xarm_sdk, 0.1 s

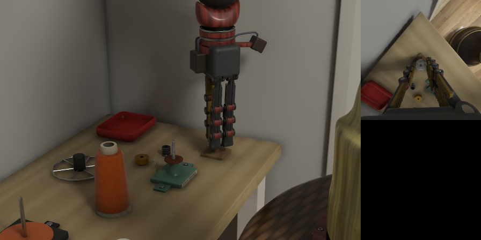R 530 -390 45, 0 0 -100, -87 49 -1, 31. Base. Camera -81 457 496, 59 -71 -38, -77 -63 -1
arm.set_servo_cartesian([529.8, -390.1, 44.9, -179.7, -0.1, -119.4])
arm.set_gripper_position(201)
base.move(0.0, 0.0, 0.0)

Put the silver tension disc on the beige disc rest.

arm.set_servo_cartesian([529.7, -390.3, 44.1, -179.8, -0.1, -119.5])
arm.set_gripper_position(273)
